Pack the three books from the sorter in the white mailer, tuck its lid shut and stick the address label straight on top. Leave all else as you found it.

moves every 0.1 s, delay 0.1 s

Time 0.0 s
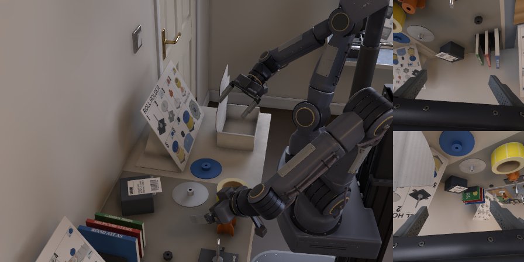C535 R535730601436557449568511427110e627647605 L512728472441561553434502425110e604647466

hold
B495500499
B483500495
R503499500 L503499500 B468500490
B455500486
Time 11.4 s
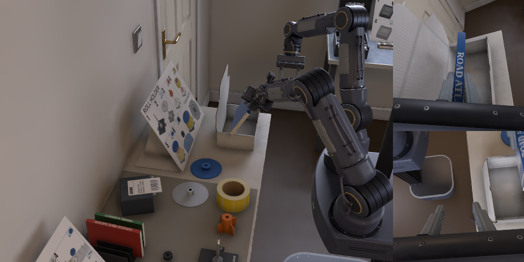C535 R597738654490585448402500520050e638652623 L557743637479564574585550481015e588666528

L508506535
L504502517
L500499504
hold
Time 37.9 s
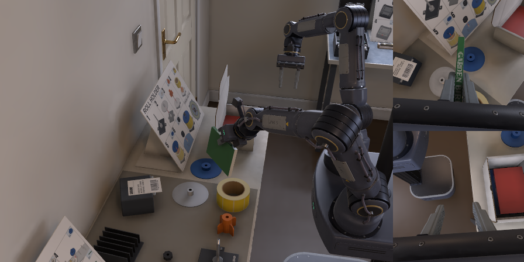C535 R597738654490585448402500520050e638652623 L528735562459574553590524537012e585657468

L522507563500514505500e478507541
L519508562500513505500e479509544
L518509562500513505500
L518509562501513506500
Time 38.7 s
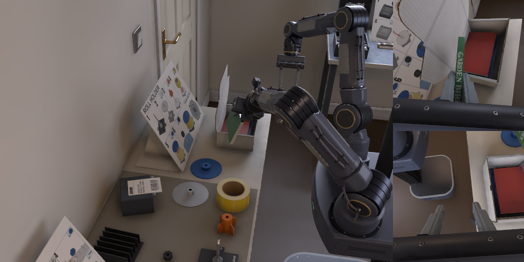C535 R597738654490585448402500520050e638652623 L544744618472568567592539499012e571669508

L517508563502512507500e493531547
L515507558502511507500e494533543
L513506549502510506500
L509503535502507505500
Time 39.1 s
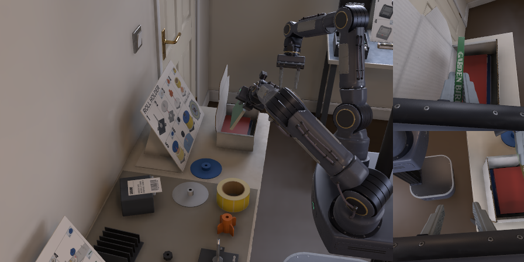C535 R597738654490585448402500520050e638652623 L551748643478565573587548484012e568682527

L504501518
hold
hold
hold
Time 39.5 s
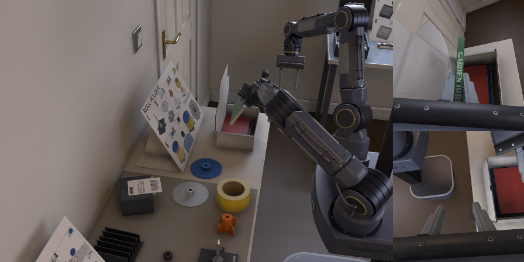C535 R597738654490585448402500520050e638652623 L552748648478563574585550483012e569685531

hold
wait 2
L500498498
hold
L501498498
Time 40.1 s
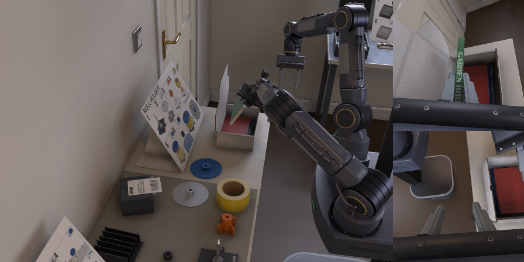C535 R597738654490585448402500520050e638652623 L552748648478564574585550483012e569685530

hold
hold
L494510500500501501500
L488522502
L484529502
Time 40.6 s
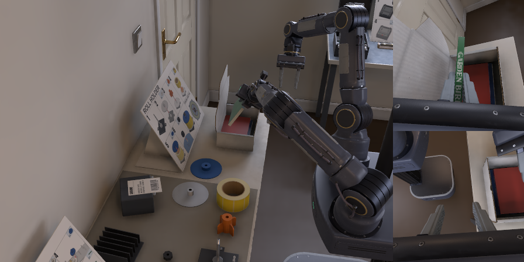C535 R597738654490585448402500520050e638652623 L549753649478564574585550482012e567689532

L484527502
L489520501
L493514501501500500540
L496507500500500500540
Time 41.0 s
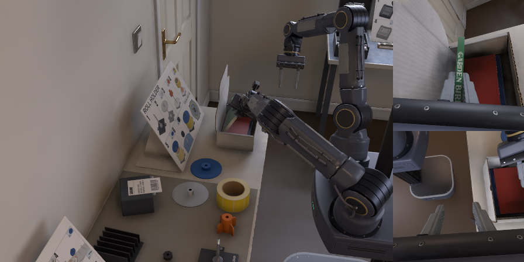C535 R597738654490585448402500520050e638652623 L544763650478563574585550482012e565696534

L499501499500500500540
L501499498500500500540
L501499499500500500540
L501499499500500500540
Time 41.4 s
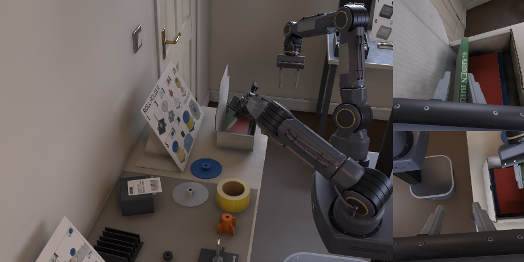C535 R597738654490585448402500520050e638652623 L543764650479563574585550482042e564697534

L501499499500500500530
hold
hold
hold
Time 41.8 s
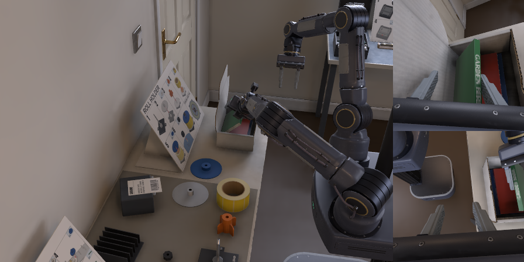C535 R597738654490585448402500520050e638652623 L543764650479564574585550482072e564697534

L501500498500499500500
L503505497496498496500
L506510497491498491500
L506514496489498489500
